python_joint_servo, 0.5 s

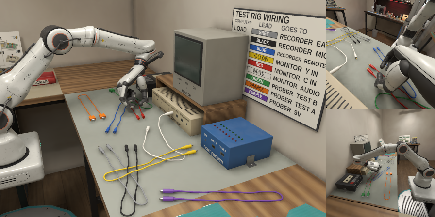R joints -11 41 67 -85 149 122, 599 -30 31, 4 -41 -91, -97 -24 7, 7, tips 25 46 155, 25 87 156, 9 62 105, -14 57 94, -30 55 84. Torso joints 355. Base. Camera 223 -1093 519, 39 83 -40, 90 -43 0
arm.servo_j([-0.191, 0.711, 1.166, -1.475, 2.609, 2.129])
arm.gripper.move(0.007)
arm.move_thumb(0.025, 0.046, 0.155)
arm.move_index(0.025, 0.087, 0.156)
arm.move_middle(0.009, 0.062, 0.105)
arm.move_ring(-0.014, 0.057, 0.094)
arm.move_little(-0.030, 0.055, 0.084)
torso.move(0.355)
base.move(0.000, 0.000, 0.000)

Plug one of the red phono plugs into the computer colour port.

arm.servo_j([-0.188, 0.710, 1.169, -1.463, 2.594, 2.136])
